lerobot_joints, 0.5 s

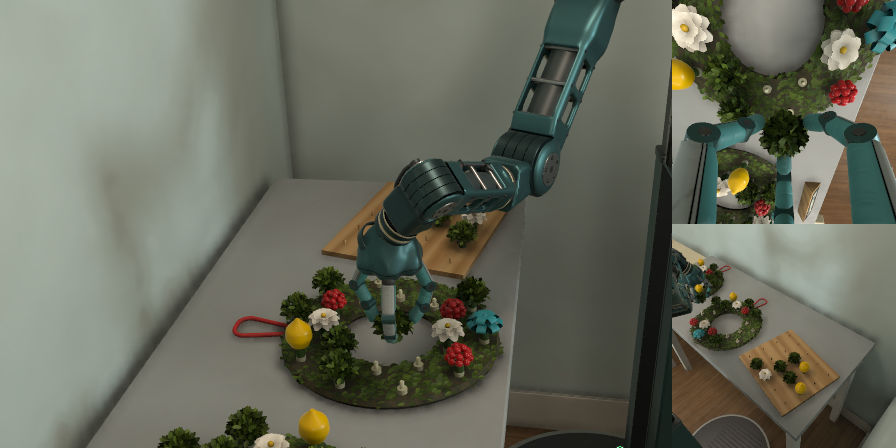R joints -57 36 74 -42 -105 -105, 407 371 984, 0 -1 -100, -86 52 -1, 50, tips 0 -33 152, 29 17 152, -29 17 152. Torso joints 775. Base. Camera 331 1445 1695, 12 -88 -45, -99 -10 -7
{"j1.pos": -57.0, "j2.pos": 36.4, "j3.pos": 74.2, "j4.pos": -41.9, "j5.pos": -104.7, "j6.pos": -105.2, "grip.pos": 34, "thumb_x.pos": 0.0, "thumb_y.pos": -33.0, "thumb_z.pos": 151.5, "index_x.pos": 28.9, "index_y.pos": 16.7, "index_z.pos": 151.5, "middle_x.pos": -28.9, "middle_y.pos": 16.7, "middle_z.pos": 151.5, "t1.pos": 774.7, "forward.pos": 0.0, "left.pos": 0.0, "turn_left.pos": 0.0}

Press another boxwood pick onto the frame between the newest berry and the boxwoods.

{"j1.pos": -59.1, "j2.pos": 38.1, "j3.pos": 71.0, "j4.pos": -41.7, "j5.pos": -104.3, "j6.pos": -102.8, "grip.pos": 24, "thumb_x.pos": 0.0, "thumb_y.pos": -9.3, "thumb_z.pos": 141.5, "index_x.pos": -1.2, "index_y.pos": -0.8, "index_z.pos": 135.2, "middle_x.pos": 1.1, "middle_y.pos": -1.0, "middle_z.pos": 135.4, "t1.pos": 774.8, "forward.pos": -0.1, "left.pos": 0.0, "turn_left.pos": 0.0}
